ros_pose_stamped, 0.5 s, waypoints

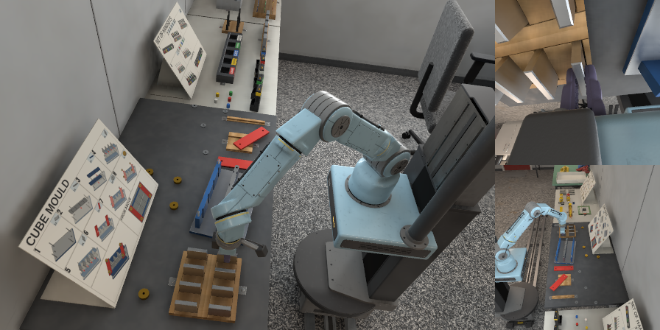R 525 357 46, -1 1 -100, 0 -100 -1, 9. Base. Camera 511 857 928, -1 -70 -71, -99 -8 10
pose: {position: {x: 0.5253, y: 0.3571, z: 0.0463}, orientation: {x: -1.000, y: 0.000, z: 0.004, w: 0.006}}
gripper: {position: 0.0094}
base: {forward: 0.0000, left: 0.0000, turn_left: 0.000}

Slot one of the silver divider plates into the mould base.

pose: {position: {x: 0.5285, y: 0.3514, z: 0.0714}, orientation: {x: -1.000, y: 0.002, z: 0.005, w: 0.006}}
gripper: {position: 0.0000}
